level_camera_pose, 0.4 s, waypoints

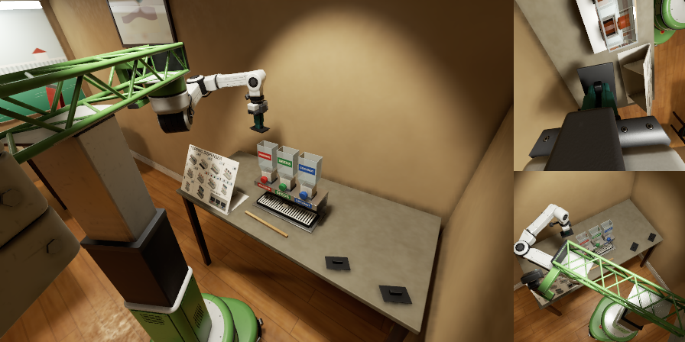R -24 462 1114, 1 100 1, -72 1 -69, 13. Base. Camera 890, -4 55 83, 100 8 0
R494616529501600501428501431013 B500500500

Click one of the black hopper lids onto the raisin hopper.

R502613505501600500435501424000
